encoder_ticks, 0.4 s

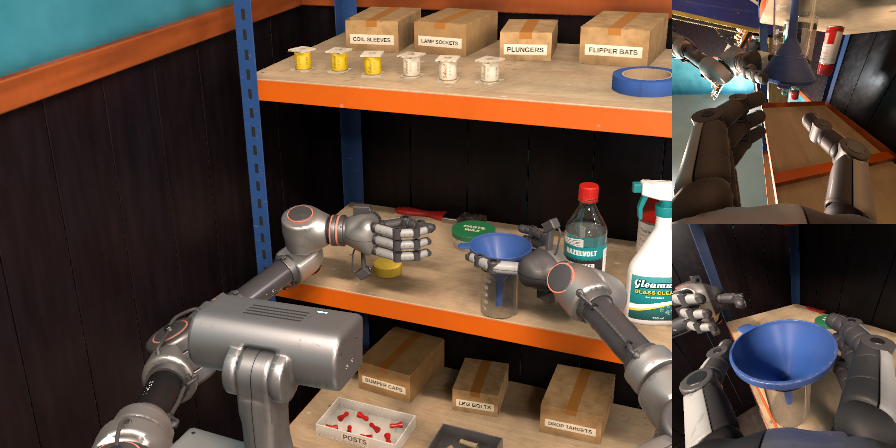R joints 97 31 -81 78 128 -18 57, 809 -42 131, 53 85 -1, 85 -53 0, 112, tips 0 -67 144, 23 55 147, 0 63 146, -23 55 147. L joints 85 27 -66 50 -26 57 16, 769 97 154, 25 -97 0, 97 25 0, 43, tips 0 31 145, 23 -29 146, 0 -29 147, -23 -29 146. Torso joints 471. Base. Camera -659 -481 839, 81 43 -39, 45 -89 -5
3157,2402,1127,2936,3510,1845,2691,112,0,-67,144,23,55,147,0,63,146,-23,55,147,3019,2360,1293,2614,1749,2701,2231,43,0,31,145,23,-29,146,0,-29,147,-23,-29,146,471,0,0,2048

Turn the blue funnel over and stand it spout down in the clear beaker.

3161,2430,1122,2967,3510,1850,2699,126,0,-76,145,23,71,147,0,73,147,-23,72,147,3019,2360,1293,2615,1748,2701,2231,43,0,31,145,23,-29,146,0,-29,147,-23,-30,146,471,0,0,2048
